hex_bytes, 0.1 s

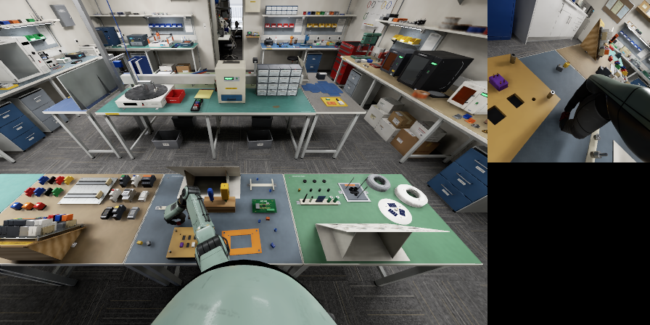R -380 908 421, 0 100 0, -98 0 -19, 7, tips 19 36 148, 22 73 150, 8 53 85, -14 48 76. Base. Head 0 45. Camera 933, 0 71 71, 100 0 0

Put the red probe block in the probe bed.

7FF8007CD7FF800839FFF80080C8018008008008008008008008007F3800800800800800
